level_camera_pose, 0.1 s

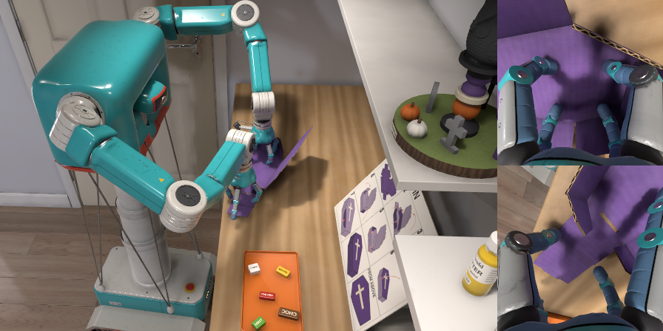R -13 971 953, 2 100 -1, 96 -3 -27, 58, tips 0 -38 123, 93 0 112, 0 34 122, -92 0 112. L 51 984 1174, 1 100 -1, -49 1 87, 71, tips 0 42 123, 42 0 123, 0 -42 123, -42 0 123. Base. Camera 998, 0 66 75, 100 -1 0
R497743488502600499596497473058t500500500i500500500m500500500r500500500 L513746543501600499451501587071t500500500i500500500m500500500r500500500 B500500500

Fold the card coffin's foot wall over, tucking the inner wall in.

R497746488502600499596498473072t500495500i502500498m500509501r498500498 L513749544501600500451501587072i501500501r502500500
